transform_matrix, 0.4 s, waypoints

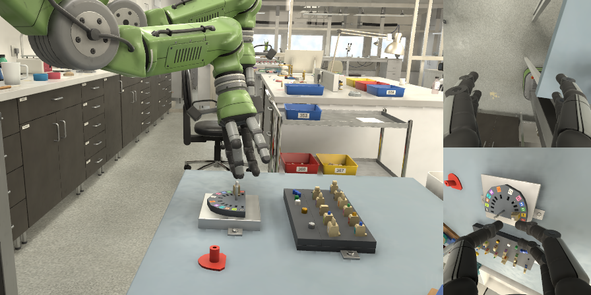R 425 -5 72, 17 -34 -93, -1 94 -34, 19, tips 18 -31 147, 18 5 144, -18 8 146, -18 -99 132. L 453 333 157, 0 0 -100, 0 -100 0, 126, tips 18 74 147, 18 -74 147, -18 -74 147, -18 74 147. Base. Camera 307 -755 298, 9 97 -24, 100 -9 2
right matrix: -0.985 -0.013 0.172 0.425 -0.071 0.939 -0.337 -0.005 -0.157 -0.344 -0.926 0.072; gripper: 0.019; thumb: 0.018 -0.031 0.147; index: 0.018 0.005 0.144; middle: -0.018 0.008 0.146; ring: -0.018 -0.099 0.132
left matrix: 1.000 -0.001 -0.001 0.453 -0.001 -1.000 0.000 0.333 -0.001 0.000 -1.000 0.157; gripper: 0.126; thumb: 0.018 0.074 0.147; index: 0.018 -0.074 0.147; middle: -0.018 -0.074 0.147; ring: -0.018 0.074 0.147
base: 0.000 0.000 0.000

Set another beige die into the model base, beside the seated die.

right matrix: -0.926 -0.292 0.239 0.449 -0.349 0.903 -0.252 -0.004 -0.142 -0.316 -0.938 0.092; thumb: 0.018 -0.031 0.146; index: 0.018 0.004 0.145
left matrix: 1.000 -0.001 -0.001 0.453 -0.001 -1.000 0.001 0.333 -0.001 -0.001 -1.000 0.157
